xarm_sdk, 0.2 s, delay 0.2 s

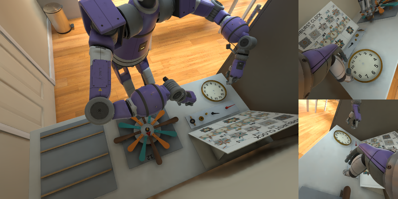R 401 3 101, 0 1 -100, 42 91 0, 25, tips 15 27 124, 24 67 126, 6 67 126, -10 41 66. L 454 329 91, 0 1 -100, -62 78 0, 14, tips 17 -26 106, 17 -67 107, 6 -43 74, -10 -40 65. Base. Camera 544 -380 785, -35 32 -88, 63 78 3
right.set_servo_cartesian([400.7, 2.6, 101.0, 179.7, -0.1, 155.3])
right.set_gripper_position(220)
right.move_thumb(14.8, 26.9, 124.5)
right.move_index(24.2, 66.8, 125.7)
right.move_middle(5.9, 66.7, 125.7)
right.move_ring(-10.0, 40.6, 65.7)
left.set_servo_cartesian([454.1, 328.6, 91.5, 179.8, 0.2, -141.4])
left.set_gripper_position(127)
left.move_thumb(16.9, -26.0, 105.6)
left.move_index(17.4, -67.5, 106.8)
left.move_middle(6.3, -43.3, 73.8)
left.move_ring(-10.1, -40.1, 65.4)
base.move(0.0, 0.0, 0.0)

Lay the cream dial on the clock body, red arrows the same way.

right.set_servo_cartesian([420.8, 110.7, 72.1, 179.9, 0.3, 157.1])
right.set_gripper_position(217)
right.move_thumb(14.7, 27.2, 124.5)
right.move_index(24.2, 66.6, 125.7)
right.move_middle(6.0, 66.5, 125.7)
right.move_ring(-10.0, 40.6, 65.8)
left.set_servo_cartesian([411.5, 353.4, 32.5, 179.8, 0.2, -135.8])
left.set_gripper_position(67)
left.move_thumb(18.0, -32.4, 104.2)
left.move_index(18.7, -59.6, 105.2)
left.move_middle(6.3, -43.2, 72.4)
left.move_ring(-10.0, -40.6, 64.4)
base.move(0.0, -0.1, 0.0)
